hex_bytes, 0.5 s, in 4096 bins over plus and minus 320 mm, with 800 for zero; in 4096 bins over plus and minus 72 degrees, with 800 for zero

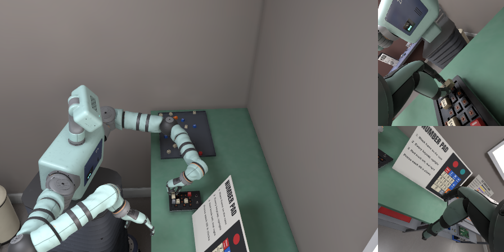R -150 1108 749, 0 100 0, 98 0 -21, 81, tips 13 -10 103, 18 89 104, 3 90 105. L -39 1280 1059, -6 100 -1, 99 6 9, 6, tips 14 -25 104, 13 -49 106, 5 -38 52. Camera 1331, 2 63 77, 100 -3 0

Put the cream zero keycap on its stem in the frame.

801800800800800800000800800800800800800800800800808806836800800800FFF80D7867C181B8797B480080680E
